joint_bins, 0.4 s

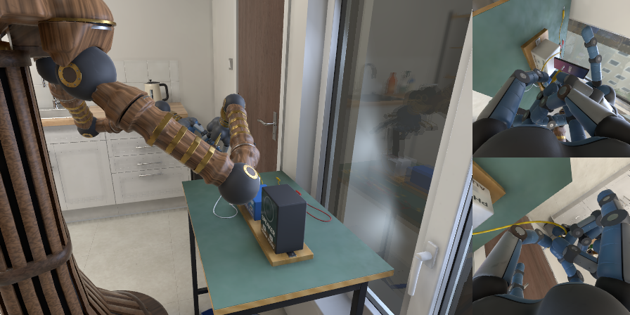R joints 46 51 -81 116 71 -75 -23, 609 34 976, 10 64 -76, 6 76 65, 1, tips 0 -10 163, 117 0 177, 0 10 162, -116 0 177. L joints 75 50 -103 133 53 -51 -118, 583 36 981, 44 -72 -54, 89 28 36, 0, tips 0 -33 117, 20 0 179, 0 6 155, -20 0 179. Torso joints 350. Base. Camera -67 -1021 1369, 57 75 -33, 80 -60 0

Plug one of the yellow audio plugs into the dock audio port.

128 128 128 128 128 128 128 0 128 129 128 128 128 128 129 129 129 128 128 128 127 128 128 128 128 128 128 0 128 127 130 128 128 128 128 128 128 128 128 128 128 128 128 128
